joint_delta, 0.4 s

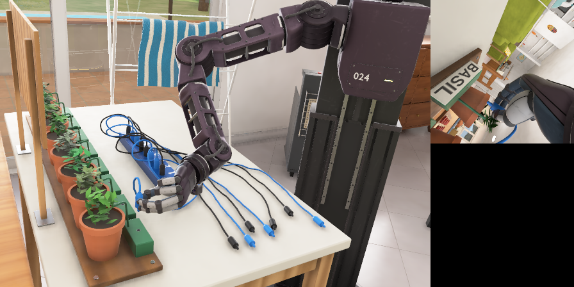R joints 50 65 -93 96 -39 -60 42, 538 -410 110, 56 -82 -15, 83 56 -1, 8, tips 13 28 104, 20 49 105, 5 49 105, -9 37 47, -18 35 43. Torso joints 686. Base. Camera 1164 -142 536, -89 -20 -40, -26 96 9

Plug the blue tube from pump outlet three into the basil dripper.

R495496500491496502506492t501516495i499494498m499492497r500500500l500500500
